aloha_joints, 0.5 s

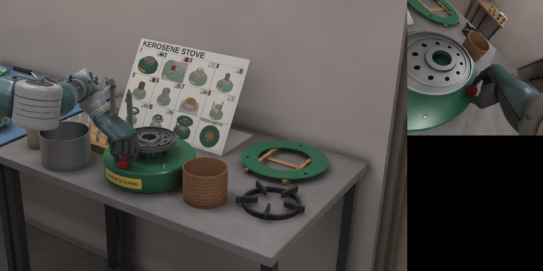R joints 48 90 -61 122 48 -93 117, 392 -455 89, 3 0 -100, 16 -99 0, 13, tips 14 27 125, 18 65 125, 6 45 69, -10 42 62, -22 41 55. Torso joints 617. Base. Camera -741 -1520 840, 75 53 -40, 58 -81 1
[0.829, 1.565, -1.073, 2.124, 0.838, -1.627, 2.038, 0.14, 0.014, 0.027, 0.125, 0.018, 0.065, 0.125, 0.006, 0.045, 0.069, -0.010, 0.042, 0.062, -0.022, 0.041, 0.055, 0.617, 0.000, 0.000, 0.000]

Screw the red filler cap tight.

[0.830, 1.563, -1.072, 2.123, 0.840, -1.629, 2.037, 0.21, 0.012, 0.023, 0.125, 0.019, 0.070, 0.126, 0.006, 0.045, 0.068, -0.010, 0.042, 0.061, -0.022, 0.041, 0.055, 0.617, 0.000, 0.000, 0.000]
